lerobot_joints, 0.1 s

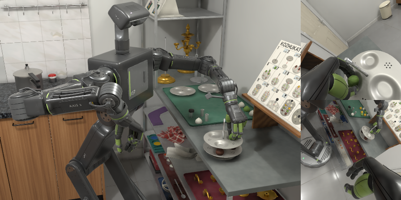R joints 74 100 -61 122 118 -85 -50, 279 -379 223, -7 -22 -97, 26 94 -23, 18, tips 15 31 124, 23 63 126, 6 63 125, -10 40 66, -21 39 60. L joints 71 52 -81 106 68 -50 15, 500 146 88, 2 -2 -100, -74 67 -2, 26, tips 16 -26 124, 24 -67 125, 7 -68 125, -10 -42 56, -22 -42 51. Torso joints 457. Base. Camera 864 -1191 800, -47 80 -37, 86 50 -1
{"right_j1.pos": 73.8, "right_j2.pos": 100.1, "right_j3.pos": -60.9, "right_j4.pos": 122.2, "right_j5.pos": 118.0, "right_j6.pos": -84.6, "right_j7.pos": -50.1, "right_grip.pos": 18, "right_thumb_x.pos": 15.0, "right_thumb_y.pos": 30.6, "right_thumb_z.pos": 124.4, "right_index_x.pos": 23.3, "right_index_y.pos": 63.4, "right_index_z.pos": 125.7, "right_middle_x.pos": 6.1, "right_middle_y.pos": 63.1, "right_middle_z.pos": 125.3, "right_ring_x.pos": -10.1, "right_ring_y.pos": 40.4, "right_ring_z.pos": 66.0, "right_little_x.pos": -21.1, "right_little_y.pos": 39.0, "right_little_z.pos": 59.7, "left_j1.pos": 71.0, "left_j2.pos": 51.9, "left_j3.pos": -81.2, "left_j4.pos": 106.5, "left_j5.pos": 67.7, "left_j6.pos": -49.8, "left_j7.pos": 15.3, "left_grip.pos": 28, "left_thumb_x.pos": 15.5, "left_thumb_y.pos": -25.9, "left_thumb_z.pos": 124.3, "left_index_x.pos": 23.9, "left_index_y.pos": -66.9, "left_index_z.pos": 125.3, "left_middle_x.pos": 6.5, "left_middle_y.pos": -67.8, "left_middle_z.pos": 125.0, "left_ring_x.pos": -9.7, "left_ring_y.pos": -41.7, "left_ring_z.pos": 56.1, "left_little_x.pos": -21.7, "left_little_y.pos": -41.7, "left_little_z.pos": 50.6, "t1.pos": 457.2, "forward.pos": 0.0, "left.pos": 0.0, "turn_left.pos": 0.0}

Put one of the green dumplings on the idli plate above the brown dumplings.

{"right_j1.pos": 73.8, "right_j2.pos": 100.1, "right_j3.pos": -60.9, "right_j4.pos": 122.2, "right_j5.pos": 118.0, "right_j6.pos": -84.6, "right_j7.pos": -50.1, "right_grip.pos": 18, "right_thumb_x.pos": 14.9, "right_thumb_y.pos": 31.5, "right_thumb_z.pos": 124.4, "right_index_x.pos": 23.3, "right_index_y.pos": 63.4, "right_index_z.pos": 125.7, "right_middle_x.pos": 6.0, "right_middle_y.pos": 62.8, "right_middle_z.pos": 125.1, "right_ring_x.pos": -10.2, "right_ring_y.pos": 40.7, "right_ring_z.pos": 65.9, "right_little_x.pos": -20.8, "right_little_y.pos": 39.0, "right_little_z.pos": 59.6, "left_j1.pos": 71.0, "left_j2.pos": 51.9, "left_j3.pos": -81.2, "left_j4.pos": 106.5, "left_j5.pos": 67.7, "left_j6.pos": -49.9, "left_j7.pos": 15.3, "left_grip.pos": 30, "left_thumb_x.pos": 15.2, "left_thumb_y.pos": -24.0, "left_thumb_z.pos": 124.3, "left_index_x.pos": 23.7, "left_index_y.pos": -67.9, "left_index_z.pos": 125.2, "left_middle_x.pos": 6.5, "left_middle_y.pos": -68.6, "left_middle_z.pos": 124.9, "left_ring_x.pos": -10.0, "left_ring_y.pos": -42.3, "left_ring_z.pos": 55.8, "left_little_x.pos": -21.1, "left_little_y.pos": -40.9, "left_little_z.pos": 51.3, "t1.pos": 457.2, "forward.pos": 0.0, "left.pos": 0.1, "turn_left.pos": 0.0}
